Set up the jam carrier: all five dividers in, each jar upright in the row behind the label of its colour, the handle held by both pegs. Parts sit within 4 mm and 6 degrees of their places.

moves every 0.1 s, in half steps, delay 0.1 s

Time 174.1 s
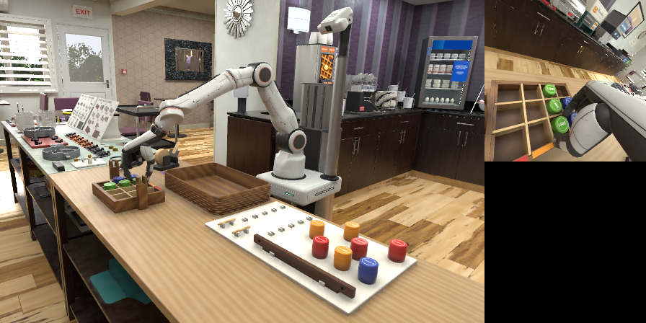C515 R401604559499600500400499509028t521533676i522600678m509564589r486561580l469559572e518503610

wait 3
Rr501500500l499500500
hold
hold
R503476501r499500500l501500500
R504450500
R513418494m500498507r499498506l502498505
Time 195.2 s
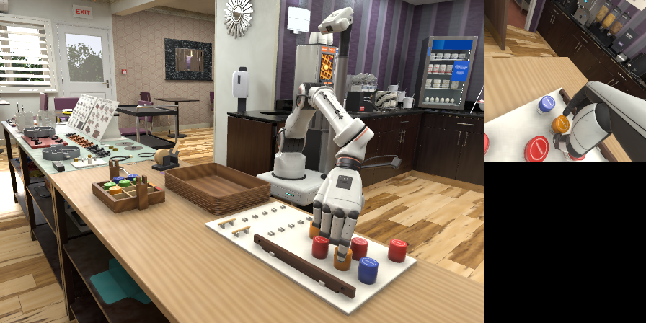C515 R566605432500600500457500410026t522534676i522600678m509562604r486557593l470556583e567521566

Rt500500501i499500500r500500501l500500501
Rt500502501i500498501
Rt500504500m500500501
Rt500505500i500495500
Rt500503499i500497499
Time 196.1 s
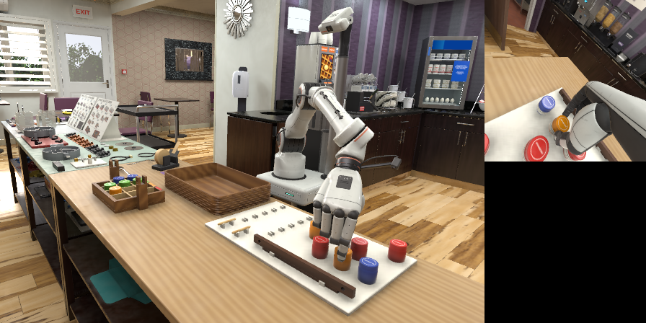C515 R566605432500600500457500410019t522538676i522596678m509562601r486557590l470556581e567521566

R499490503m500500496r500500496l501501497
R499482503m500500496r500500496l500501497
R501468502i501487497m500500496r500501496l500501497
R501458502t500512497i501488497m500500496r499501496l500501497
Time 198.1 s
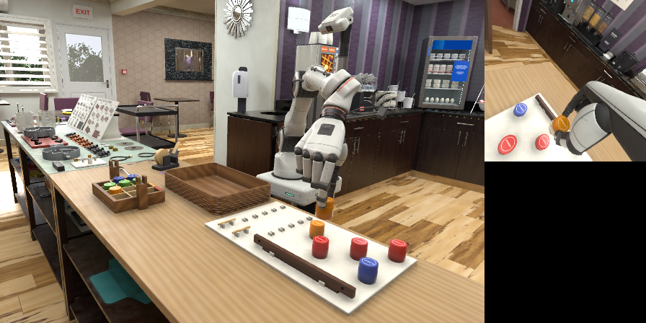C515 R548573443501600499447500415021t522538676i522596678m509564589r485561579l469559572e561508578

R396484571503518501500
R396490571503520501500
R396494571501522502500
R394496572501524502500
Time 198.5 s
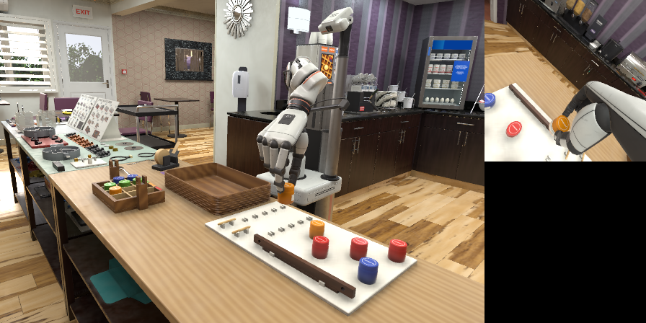C515 R525571458501600499436500423021t521538676i521596678m509564589r485561579l469559572e555500590

R394498572503524501500
R398498570503524501500
R396498571501524502500
R392498573501524502500
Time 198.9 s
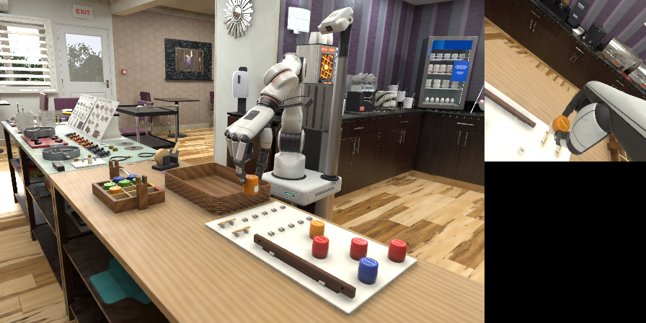C515 R502571473502600499423500437021t521538676i521596678m509564589r485561579l469559572e551496598

R395498569504526502500t501512497i502488497
R395498569504526502500
R398498570501526502500
R394498572501526502500t501513497i502487497
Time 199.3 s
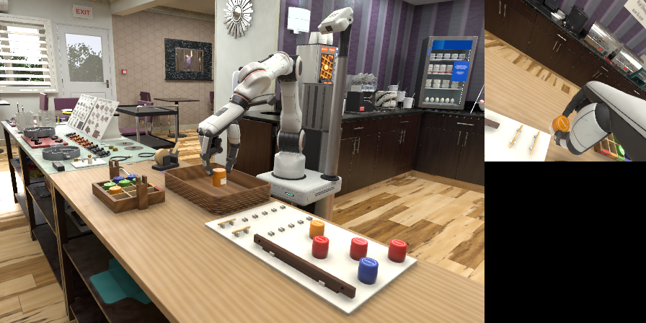C515 R479571488502600499412501453021t521538676i522596678m509564589r485561579l469559572e547495603

R394498572501526502500t501514497i502486497
R396498571501524502500
R394500572501524502500
R396500571501524502500
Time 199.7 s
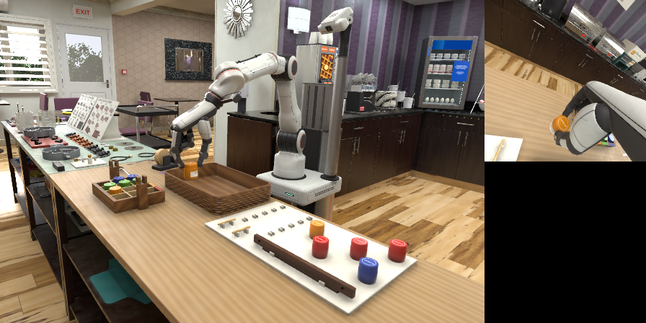C515 R456571503502600499405501469020t522539676i522596678m509564589r485561579l469559572e541495605

R396498571501524502500
R397496568501524502500
R393500571501524502500
R394506572501520502500
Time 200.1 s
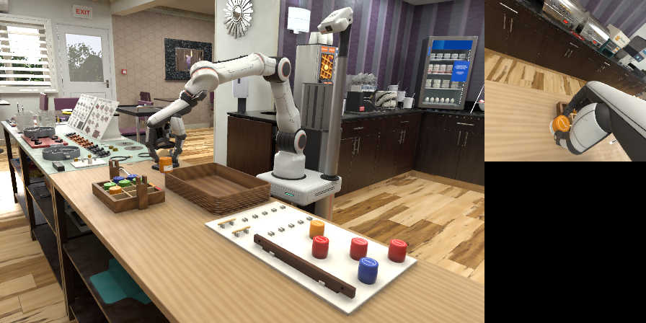C515 R433571518502600498401502487020t522539676i522596678m509564589r485561579l469559572e533498605

R396510571502520503500
R398518567502518503500
R400528566501518502500
R415542560499514503500
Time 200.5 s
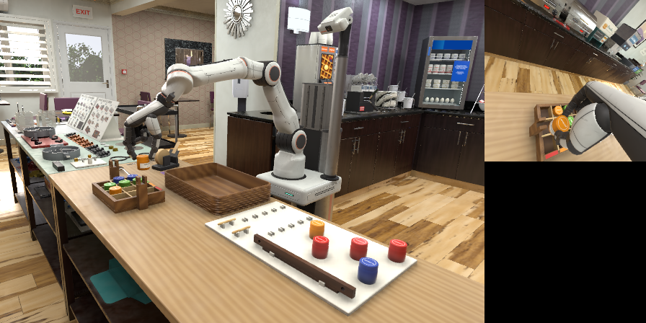C515 R410575533502600499400502501020t522539676i522596678m509564589r485561579l469559572e522503603

R432552546499512503500
R457558529499510503500
R478558514502506503500
R494544506
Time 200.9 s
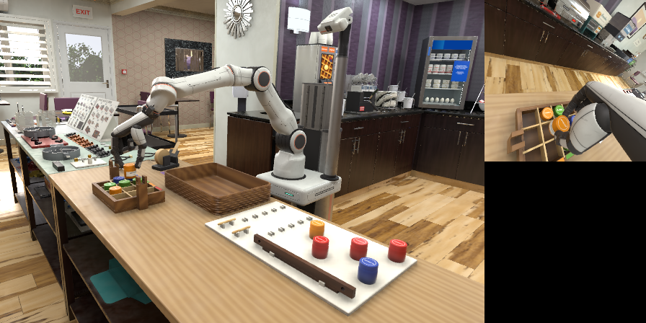C515 R399588540502600499400502508020t522539676i522596678m509564589r485561579l469559572e515508603

R501530502
R502514499
R502504499498500501500
R503498501
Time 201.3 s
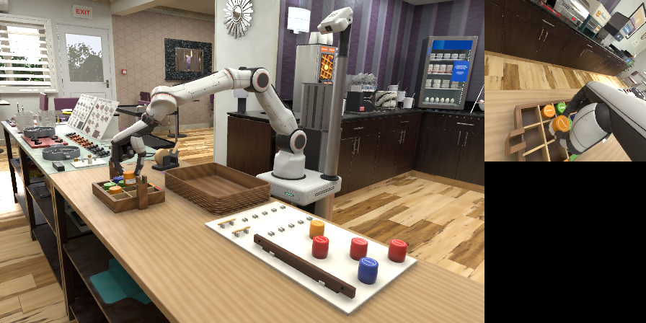C515 R399592540501600499400501508020t522539676i522596678m509564589r485561579l469559572e515508602

hold
R503498501
R501506502
R503516501
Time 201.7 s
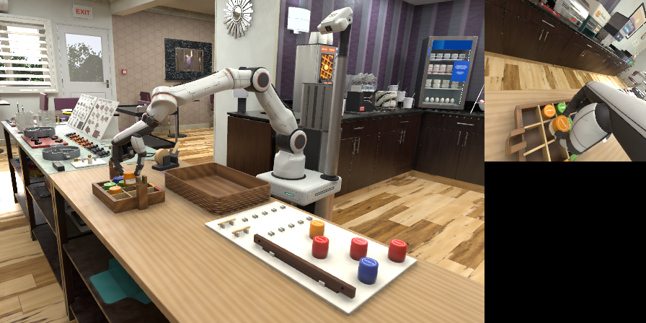C515 R399593540501600499400501508020t522539676i522596678m509564589r485561579l469559572e515508602

R503530501
R501538502
R501538502
R501530502
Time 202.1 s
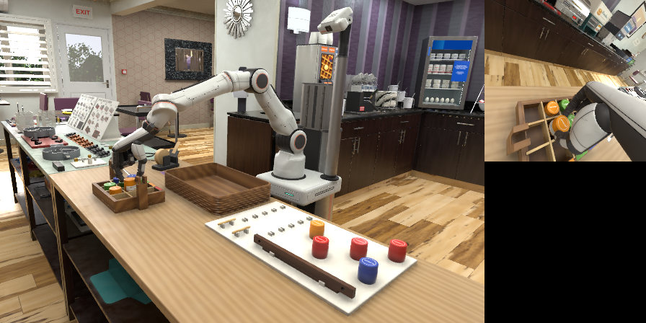C515 R399601540501600499400501508020t522539676i522596678m509564589r485561579l469559572e514510601

R501520502
R501512502t500510498i501490498
Rt500503499i500497499
Rt500499500i500501500
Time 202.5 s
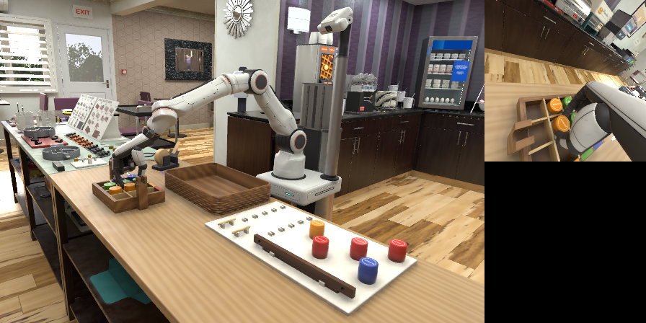C515 R399604540501600499400501508021t521538676i522597678m509564589r485561579l469559572e513510601

Rt500499500i500501500
Rt500499500i500502500
Rt500498500i500503500
Rt500496500i500504500
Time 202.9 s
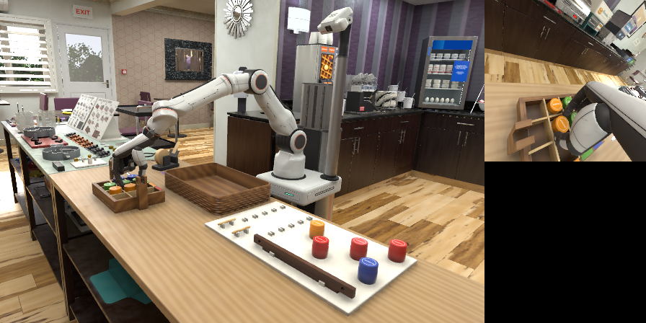C515 R399604540501600499400501508025t521536677i522599678m509564589r485561579l469559572e513510601

Rt500497500
Rt500498500m500500501r500500501l500500501
Rt500498500i500499500m500498506r500498506l501498505
Ri500499500r501498505l500498505
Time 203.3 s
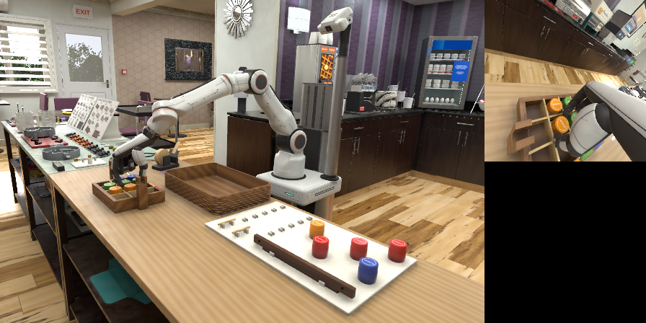C515 R399604540501600499400501508029t521533677i522602678m509563591r485560581l468559574e513510601

hold
Rr500500501l501500501
Rl501500500
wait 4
R503498501
R504498500
hold
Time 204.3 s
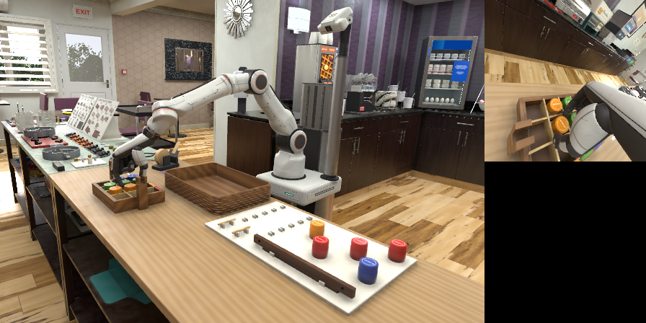C515 R399604540501600499400501508029t521532677i522601678m509562595r486559585l469557577e513510601

Rm500500501
Rm500500505r500500503l500500502
R501494502m500500507r500497505l501498504
R501478502m500500507r500497505l501499505
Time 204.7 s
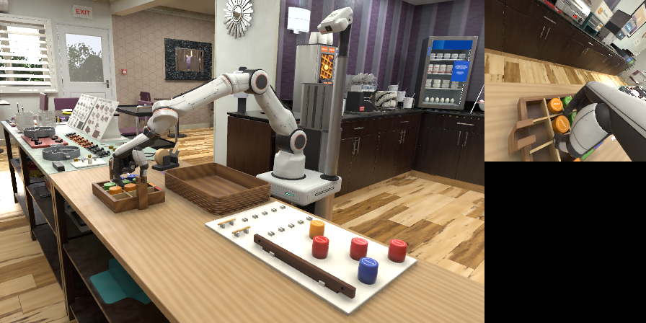C515 R400604540501600499400501508029t521532677i522601678m509562600r486558588l469557579e513510601

R504456500m500500503r500498504l501499504
R526432489m500500503r500500503
R554420476t500498500i499502500l501500502
R582430466r500501502
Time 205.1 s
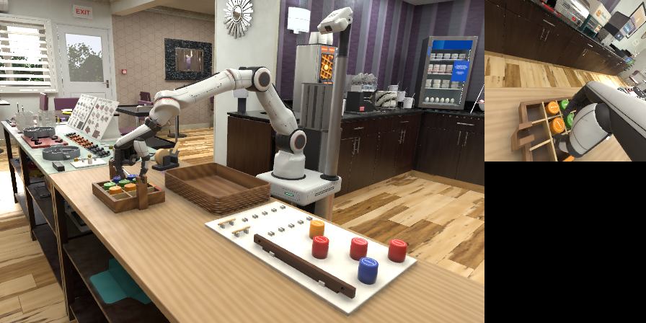C515 R405591537500600498400500508029t521531677i522602678m509562604r486556592l470556584e519506603

R602448456502500499500i500501500
R612466450
R618478448
R621488449
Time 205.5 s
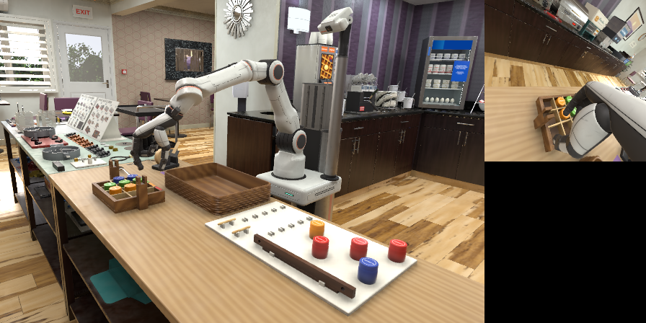C515 R428582527499600498400500509031t521530677i522603678m509562605r486557594l470556584e532499604

R621494449
R620498447
R618500448
R621500449501500497500
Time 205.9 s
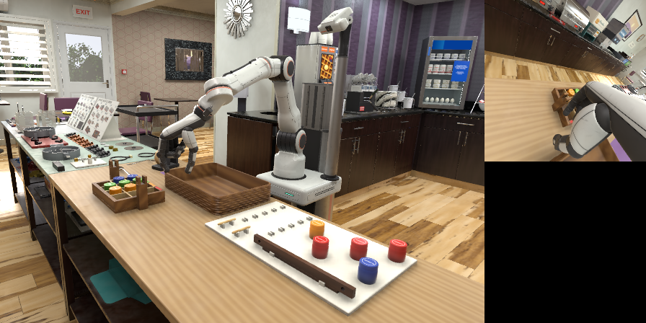C515 R454582516499600498400499509031t521530677i522603678m509562605r486557594l470556584e542495604

R619500450
R619500450
R617502449502500496500
R620500447
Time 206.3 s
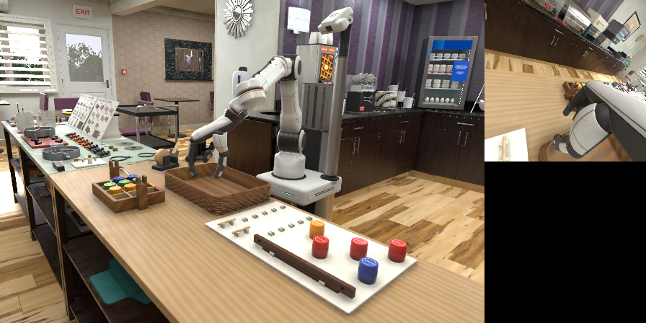C515 R479582505499600499400499509031t521530677i522603678m509562605r486557594l470556584e549495602

R618500448501500497500
R619500450
R619500450
R617500449
